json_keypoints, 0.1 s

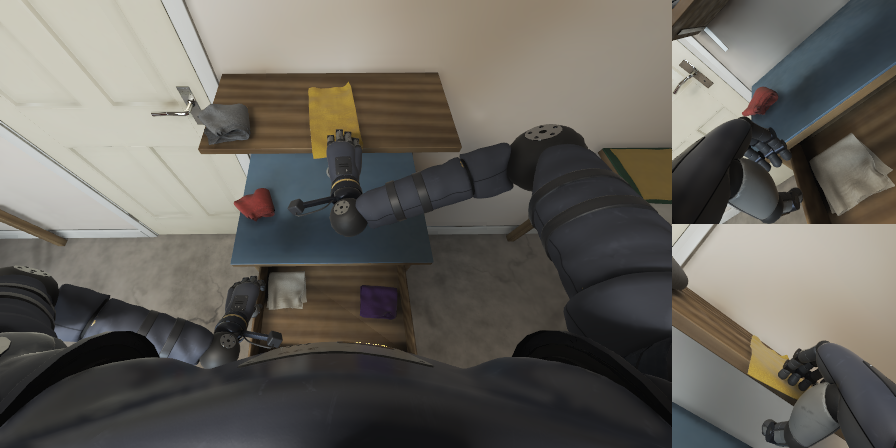R 568 2 1110, 71 4 -71, 71 4 71, 51, tips 15 14 125, 21 80 126, 4 80 126, -13 80 121, -27 82 109. L 276 214 864, 21 0 -98, -98 0 -21, 34, tips 15 -22 124, 21 -72 126, 4 -71 125, -13 -72 122, -27 -74 109. Base. Head 0 62. Camera 115 0 1602, 47 0 -88, 0 -100 0
{"right": {"points": [482.9, -2.8, 1194.8, 542.5, 1.0, 1084.9, 592.6, 3.7, 1135.0], "thumb": [15.1, 13.8, 124.5], "index": [20.9, 79.6, 125.5], "middle": [3.7, 79.9, 125.6], "ring": [-12.8, 79.7, 121.5], "little": [-27.4, 81.9, 109.1]}, "left": {"points": [251.6, 213.2, 981.0, 249.8, 213.6, 858.0, 302.8, 213.8, 869.2], "thumb": [15.1, -22.3, 124.2], "index": [21.1, -71.7, 125.7], "middle": [3.9, -71.3, 125.1], "ring": [-12.7, -71.7, 121.5], "little": [-27.5, -73.5, 108.9]}, "base": [0.0, 0.0, 0.000], "head": [-0.002, 1.080]}

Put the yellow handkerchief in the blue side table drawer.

{"right": {"points": [479.6, -2.5, 1194.4, 539.0, 1.2, 1084.4, 589.0, 3.8, 1134.1], "thumb": [15.1, 14.3, 124.7], "index": [20.9, 79.1, 125.7], "middle": [3.8, 79.3, 125.7], "ring": [-12.8, 79.6, 121.5], "little": [-27.3, 82.0, 109.0]}, "left": {"points": [251.5, 213.1, 981.1, 249.5, 213.5, 858.1, 302.9, 213.7, 869.3], "thumb": [15.1, -22.4, 124.3], "index": [20.8, -72.2, 124.9], "middle": [3.7, -71.0, 125.1], "ring": [-12.6, -71.9, 121.1]}, "base": [0.1, 0.0, 0.000]}
